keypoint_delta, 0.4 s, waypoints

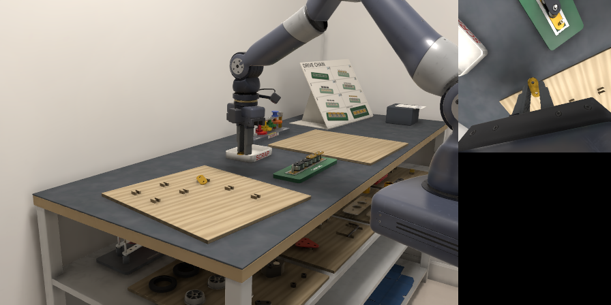R 44 303 1204, -1 100 0, 57 1 -82, 19. Base. Camera 381, 0 25 97, 100 -1 0

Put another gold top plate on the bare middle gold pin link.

R622502529508499481494499520 B500500500
